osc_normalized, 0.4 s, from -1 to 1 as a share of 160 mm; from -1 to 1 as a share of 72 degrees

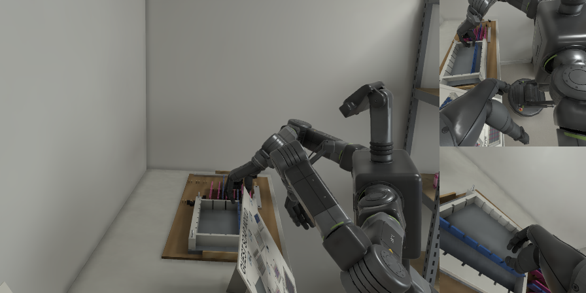R 473 -66 99, 8 0 -100, 96 27 7, 13, tips 15 33 125, 23 61 125, 6 61 125, -10 40 66, -21 39 59. L 187 279 202, -58 4 -81, -36 89 30, 96, tips 15 12 123, 21 -106 124, 4 -106 125, -13 -107 122, -28 -104 102. Base. Camera 196 1338 659, 23 -94 -25, -97 -25 4

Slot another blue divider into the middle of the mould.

[0.205, -0.541, 0.004, 0.002, 0.019, -0.010, 0.74, 0.000, 0.000, 0.000, 0.000, 0.000, 0.000, 0.000, 0.000, 0.000, 0.000, 0.000, 0.000, 0.000, 0.000, 0.006, -0.001, -0.001, 0.001, 0.000, 0.000, 0.000, -1.00, 0.000, 0.000, 0.000, 0.000, 0.000, 0.000, 0.000, 0.000, 0.000, 0.000, 0.000, 0.000, 0.000, 0.000, 0.000, 0.000, 0.000, 0.000]
